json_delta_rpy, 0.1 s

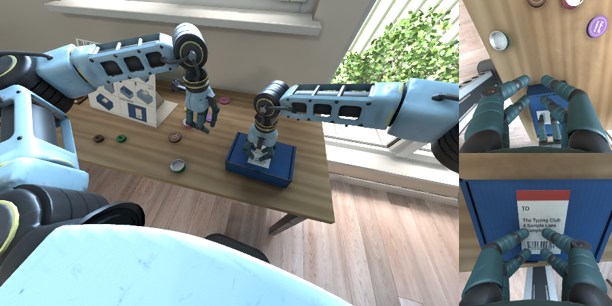R 443 38 91, 1 0 -100, 2 -100 0, 18, tips 19 -17 131, 19 17 131, -19 16 130, -19 -15 130. L 428 224 178, 0 -1 -100, 99 -16 0, 16, tips 19 16 131, 19 -16 131, -19 -16 131, -19 16 131. Base. Head 20 55. Camera 120 27 535, 53 20 -82, 35 -94 0

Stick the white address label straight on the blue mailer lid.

{"right": {"position": {"x": -0.5, "y": -0.2, "z": -2.6}, "grip": 0.20}, "left": {"position": {"x": 0.9, "y": -0.6, "z": 0.5}, "grip": 0.14}}
